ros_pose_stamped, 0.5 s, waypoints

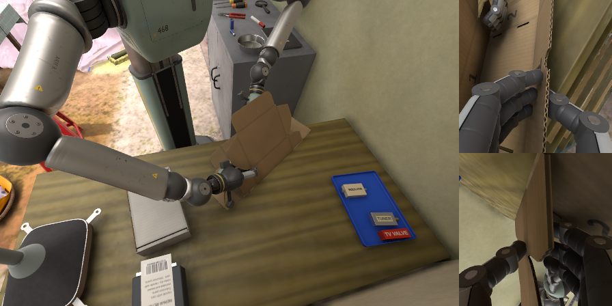R 531 -50 50, 6 89 -45, -76 -25 -60, 17, tips 0 -19 145, 23 16 147, 0 16 147, -23 16 147. L 399 92 35, 47 -65 -61, -81 -4 -58, 0, tips 0 12 144, 23 -1 144, 0 -4 146, -23 -8 146. Base. Camera 732 -359 674, -40 40 -82, 69 73 2
right_pose: {position: {x: 0.5309, y: -0.0503, z: 0.0497}, orientation: {x: -0.768, y: 0.371, z: 0.194, w: 0.485}}
right_gripper: {position: 0.0166}
right_thumb: {thumb_x: 0.0000, thumb_y: -0.0186, thumb_z: 0.1453}
right_index: {index_x: 0.0230, index_y: 0.0160, index_z: 0.1468}
right_middle: {middle_x: 0.0000, middle_y: 0.0156, middle_z: 0.1467}
right_ring: {ring_x: -0.0230, ring_y: 0.0157, ring_z: 0.1466}
left_pose: {position: {x: 0.3994, y: 0.0915, z: 0.0354}, orientation: {x: 0.570, y: -0.691, z: 0.443, w: 0.029}}
left_gripper: {position: 0.0000}
left_thumb: {thumb_x: 0.0000, thumb_y: 0.0116, thumb_z: 0.1443}
left_index: {index_x: 0.0230, index_y: -0.0010, index_z: 0.1444}
left_middle: {middle_x: 0.0000, middle_y: -0.0041, middle_z: 0.1456}
left_ring: {ring_x: -0.0230, ring_y: -0.0077, ring_z: 0.1462}
base: {forward: 0.0000, left: 0.0000, turn_left: 0.000}

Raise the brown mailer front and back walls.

right_pose: {position: {x: 0.5168, y: -0.0518, z: 0.0450}, orientation: {x: -0.783, y: 0.343, z: 0.177, w: 0.488}}
right_gripper: {position: 0.0147}
right_thumb: {thumb_x: 0.0000, thumb_y: -0.0153, thumb_z: 0.1441}
right_index: {index_x: 0.0230, index_y: 0.0160, index_z: 0.1469}
right_middle: {middle_x: 0.0000, middle_y: 0.0160, middle_z: 0.1469}
right_ring: {ring_x: -0.0230, ring_y: 0.0157, ring_z: 0.1468}
left_pose: {position: {x: 0.4000, y: 0.0877, z: 0.0359}, orientation: {x: 0.574, y: -0.687, z: 0.445, w: 0.033}}
left_thumb: {thumb_x: 0.0000, thumb_y: -0.0089, thumb_z: 0.1333}
left_index: {index_x: 0.0230, index_y: 0.0011, index_z: 0.1434}
left_middle: {middle_x: 0.0000, middle_y: 0.0083, middle_z: 0.1392}
left_ring: {ring_x: -0.0230, ring_y: 0.0063, ring_z: 0.1402}
base: {forward: 0.0008, left: 0.0003, turn_left: 0.000}
